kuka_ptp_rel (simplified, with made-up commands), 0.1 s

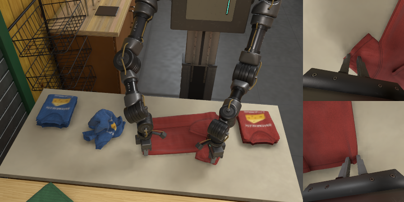R joints 51 18 -72 44 -64 -27 -1, 549 -250 14, 0 0 -100, 97 25 0, 20. L joints 31 -9 -20 46 -10 -77 -44, 556 69 14, 1 0 -100, -97 -26 -1, 20. Torso joints 938. Base. Camera 1431 -110 1205, -72 -9 -69, -12 99 0

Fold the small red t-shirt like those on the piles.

R: PTP_REL {A1 -0.03, A2 0.05, A3 0.01, A4 0.21, A5 -0.12, A6 -0.15, A7 0.19}
R: GRIP(16.8)
L: PTP_REL {A1 0.09, A2 -0.08, A3 -0.25, A4 0.01, A5 0.12, A6 -0.56, A7 0.14}
L: GRIP(16.4)
